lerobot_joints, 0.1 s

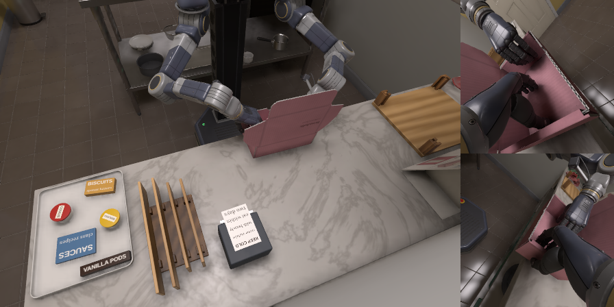R joints 38 68 -59 78 91 -94 -56, 502 -140 854, 1 -1 -100, -3 100 -1, 30, tips 14 33 123, 21 79 125, 4 77 124, -13 72 121, -28 75 109. L joints 23 72 -67 70 90 -74 -54, 553 16 837, 15 -1 -99, 3 100 -1, 75, tips 13 -1 124, 19 -90 125, 4 -91 125, -13 -92 122, -28 -93 108. Torso joints 440. Base. Camera 1029 -406 1567, -52 20 -83, 33 94 3
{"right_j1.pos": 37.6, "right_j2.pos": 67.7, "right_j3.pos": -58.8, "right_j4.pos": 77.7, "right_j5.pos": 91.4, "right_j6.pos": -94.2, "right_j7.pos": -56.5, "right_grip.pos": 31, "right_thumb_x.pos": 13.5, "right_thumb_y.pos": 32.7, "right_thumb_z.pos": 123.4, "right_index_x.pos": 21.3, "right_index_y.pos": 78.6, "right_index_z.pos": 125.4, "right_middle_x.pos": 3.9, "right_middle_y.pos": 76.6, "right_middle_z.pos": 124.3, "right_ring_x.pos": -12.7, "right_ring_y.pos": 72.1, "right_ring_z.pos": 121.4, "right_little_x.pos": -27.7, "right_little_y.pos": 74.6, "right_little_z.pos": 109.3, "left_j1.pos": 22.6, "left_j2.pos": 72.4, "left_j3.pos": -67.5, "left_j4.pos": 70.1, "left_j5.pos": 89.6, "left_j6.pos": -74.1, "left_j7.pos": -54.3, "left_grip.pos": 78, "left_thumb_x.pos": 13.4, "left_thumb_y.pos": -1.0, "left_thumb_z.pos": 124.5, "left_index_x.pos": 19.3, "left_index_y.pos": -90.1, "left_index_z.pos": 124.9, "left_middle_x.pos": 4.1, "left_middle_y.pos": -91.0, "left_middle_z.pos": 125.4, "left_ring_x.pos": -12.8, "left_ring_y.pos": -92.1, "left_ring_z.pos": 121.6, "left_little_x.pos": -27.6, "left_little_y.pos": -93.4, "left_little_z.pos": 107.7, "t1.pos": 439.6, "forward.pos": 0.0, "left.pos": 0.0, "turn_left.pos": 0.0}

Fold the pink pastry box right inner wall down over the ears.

{"right_j1.pos": 35.8, "right_j2.pos": 68.8, "right_j3.pos": -60.1, "right_j4.pos": 77.4, "right_j5.pos": 89.6, "right_j6.pos": -94.2, "right_j7.pos": -54.8, "right_grip.pos": 14, "right_thumb_x.pos": 14.6, "right_thumb_y.pos": 43.7, "right_thumb_z.pos": 120.4, "right_index_x.pos": 21.3, "right_index_y.pos": 73.6, "right_index_z.pos": 125.4, "right_middle_x.pos": 3.9, "right_middle_y.pos": 70.6, "right_middle_z.pos": 124.3, "right_ring_x.pos": -12.7, "right_ring_y.pos": 70.6, "right_ring_z.pos": 121.3, "right_little_x.pos": -27.8, "right_little_y.pos": 75.2, "right_little_z.pos": 109.3, "left_j1.pos": 22.3, "left_j2.pos": 71.3, "left_j3.pos": -68.4, "left_j4.pos": 69.0, "left_j5.pos": 89.0, "left_j6.pos": -73.7, "left_j7.pos": -55.4, "left_grip.pos": 76, "left_thumb_x.pos": 14.6, "left_thumb_y.pos": -2.9, "left_thumb_z.pos": 124.9, "left_index_x.pos": 20.7, "left_index_y.pos": -90.6, "left_index_z.pos": 125.9, "left_middle_x.pos": 4.1, "left_middle_y.pos": -90.4, "left_middle_z.pos": 125.4, "left_ring_x.pos": -12.9, "left_ring_y.pos": -92.3, "left_ring_z.pos": 121.4, "left_little_x.pos": -27.6, "left_little_y.pos": -93.3, "left_little_z.pos": 107.3, "t1.pos": 438.3, "forward.pos": 0.1, "left.pos": 0.2, "turn_left.pos": 0.0}
